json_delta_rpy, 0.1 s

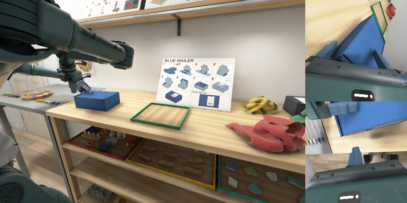R 383 103 128, 22 26 -94, 8 -96 -25, 0. L 544 133 55, 5 -83 -56, -72 -42 56, 110. Base. Camera -132 -590 321, 86 39 -34, 40 -91 -3

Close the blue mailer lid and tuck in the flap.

{"right": {"position": {"x": 6.0, "y": -19.7, "z": 7.2}, "rotation": {"roll": -2.5, "pitch": 0.2, "yaw": 0.0}, "grip": 0.14}, "left": {"position": {"x": 4.2, "y": 0.3, "z": 8.0}, "rotation": {"roll": 0.1, "pitch": 0.1, "yaw": 0.4}}}
